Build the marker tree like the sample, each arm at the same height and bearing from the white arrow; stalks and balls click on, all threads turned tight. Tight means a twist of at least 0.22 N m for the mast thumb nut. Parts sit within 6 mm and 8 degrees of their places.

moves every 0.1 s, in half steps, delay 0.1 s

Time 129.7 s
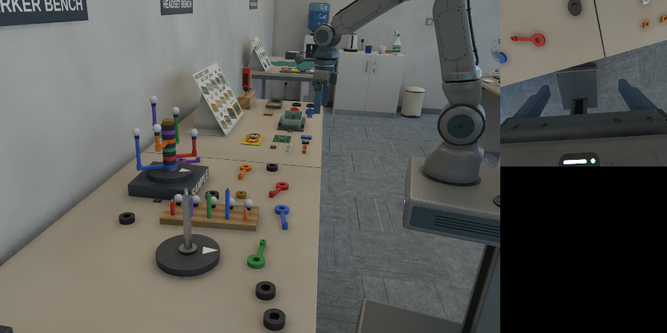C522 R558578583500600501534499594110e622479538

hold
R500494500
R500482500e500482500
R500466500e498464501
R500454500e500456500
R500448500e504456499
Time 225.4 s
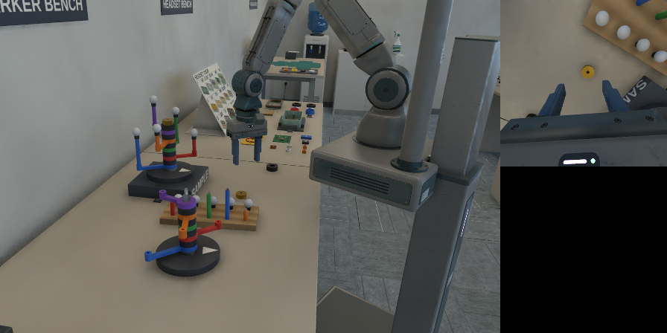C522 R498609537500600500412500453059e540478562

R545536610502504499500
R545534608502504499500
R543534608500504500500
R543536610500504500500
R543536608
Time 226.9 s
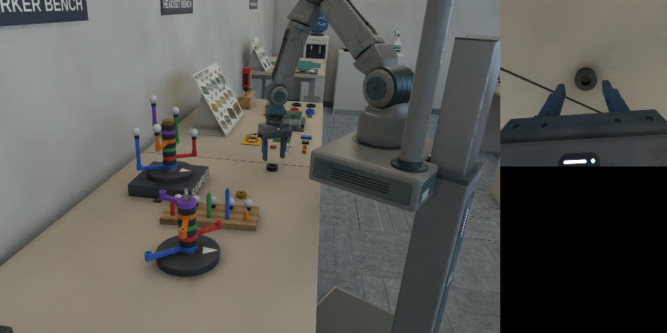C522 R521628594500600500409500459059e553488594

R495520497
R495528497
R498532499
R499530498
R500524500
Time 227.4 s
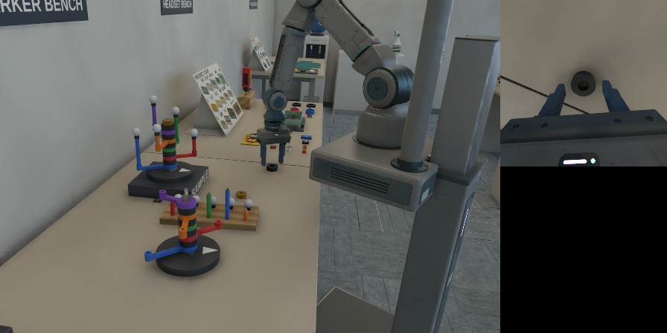C522 R520635593500600500409500459059e546493594

R500516500
hold
hold
hold
R498500501500500500460
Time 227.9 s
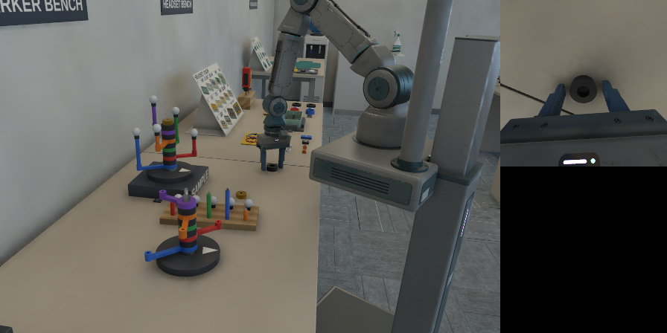C522 R520638593500600500409500459059e543494593

R498500501500500500460
R500500500500502500460
R502500499500500500490
R500500500500500500490
R500500500500500500490
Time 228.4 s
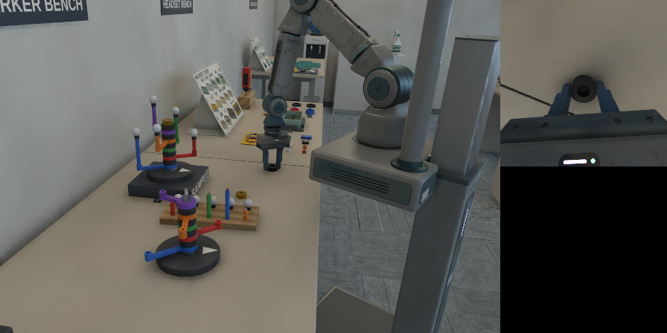C522 R520638593500600500409500459040e543494593

hold
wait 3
R500492500
R499482496
R493470483
R485462465
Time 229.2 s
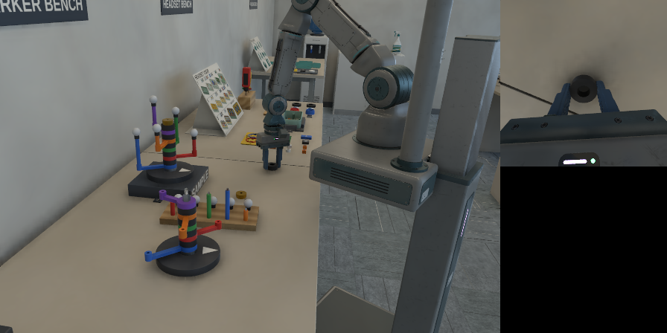C522 R520635593500600500409500460040e546491593

R475458437500498500500
R465460412500496500500
R457462398500496500500
R455464392500496500500
R455464392500496500500
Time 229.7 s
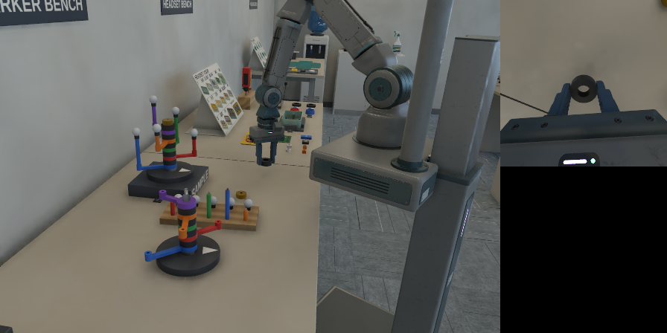C522 R512625574500600500409500458040e543484581

R455464390500496500500
R455464390500496500500
R455464390
R455464390500496500500
R455464390
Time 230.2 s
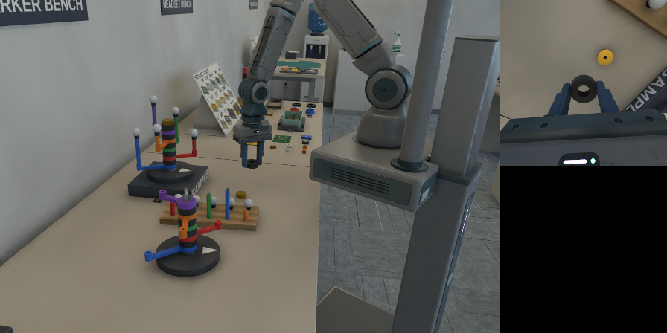C522 R500615544500600500411500455040e538480564

R453464391500496500500
R452464389
R454464388498496501500
R455466390498496501500
R453466391500496500500
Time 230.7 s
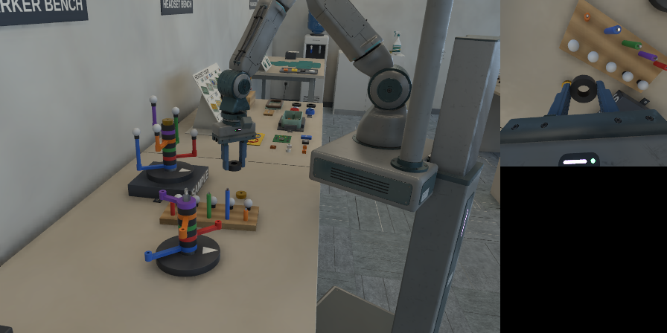C522 R486604510500600500413500451040e532482548

R452464389500496500500
R454464388500496500500
R455464390500496500500
R454464388498496501500
R455466390499496502500
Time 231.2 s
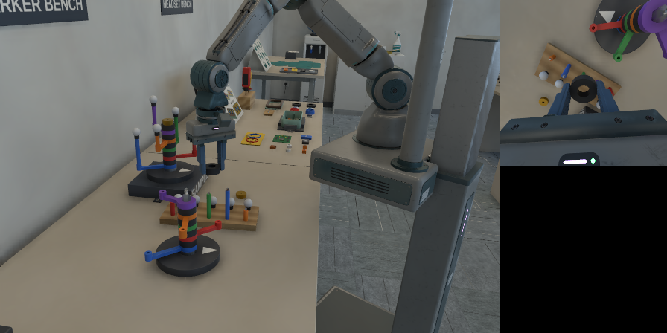C522 R474594480501600500415501448040e524490532

R458470400501496502500
R464476413
R472488435498498501500
R484498461
R493504483
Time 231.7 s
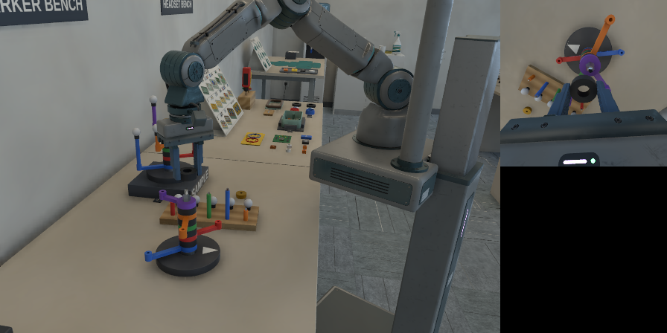C522 R464588456500600500416500446040e519500517

R497506497
R500504500
hold
hold
R501502498
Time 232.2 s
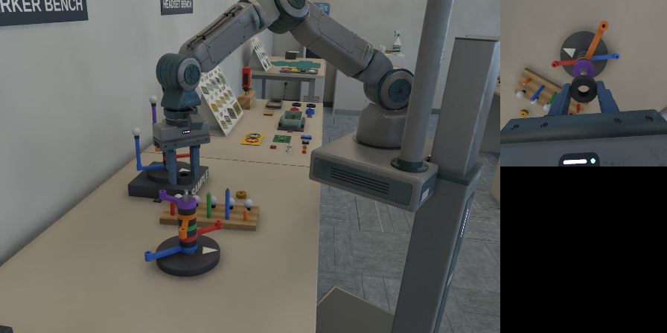C522 R464589455500600500416500446040e519501517

R503506495
R506512492
R507518489
R506524492
R503528495
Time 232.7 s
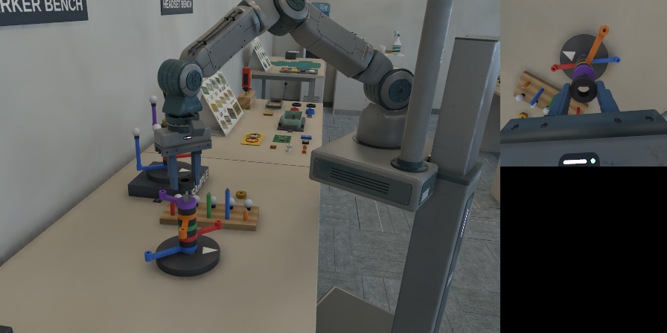C522 R465593453500600500416500446040e518503515

R501528498
R502526499
R501520502
R499512502
R500504500
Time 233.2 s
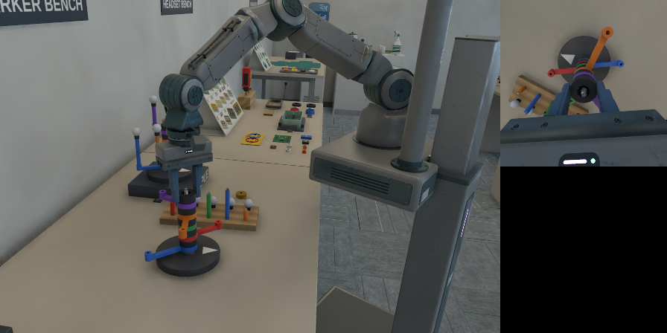C522 R465599453500600500416500446040e517505514

R500500500
hold
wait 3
R500500500502500499516
hold
hold
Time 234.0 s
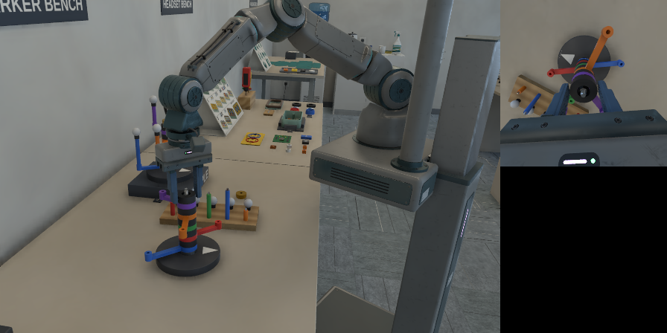C522 R465599453500600500416501446056e517506514

hold
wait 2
R500484500
R503466503
R506450515498498501500
R511446530500496500500
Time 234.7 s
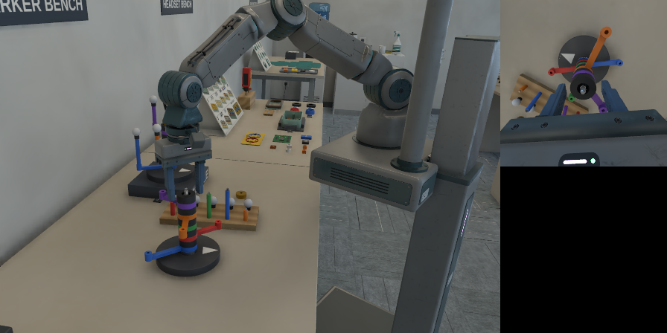C522 R465595453500600500416500446056e519502516

R519460557500496500500
R530484579500494500500
R537510602500492500500
R539530611500492500500
R542542613499492498500e517472576
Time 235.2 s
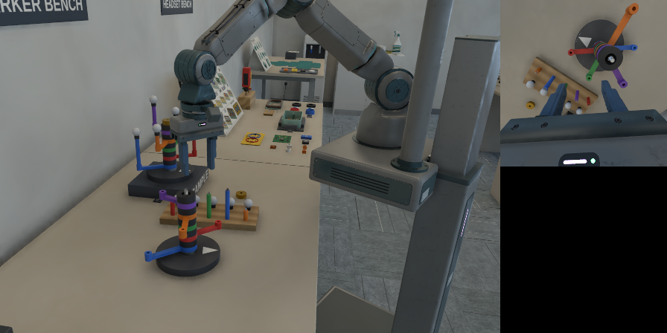C522 R472590473499600500419499441056e525489532

R541548611499492498497
R539552611500490500500
R541556609500490500500
R540558605500492500500
R537562604502492499500
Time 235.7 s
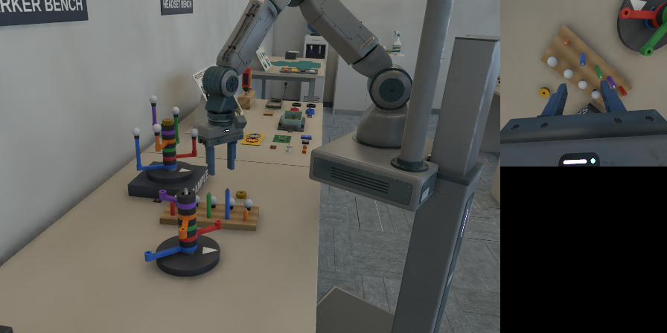C522 R483604503499600500425499434053e529485550

R537566602502492499500
R535568598500492500500
R533566588500494500500
R529560577500494500500
R521544556
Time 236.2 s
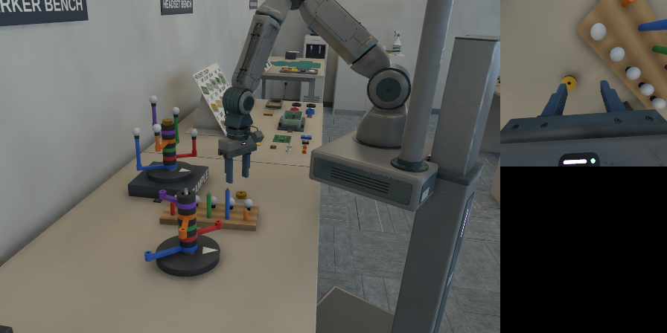C522 R493623529500600500430500429053e527490560

R513526536500498500500
R507512517
hold
R500500500
hold
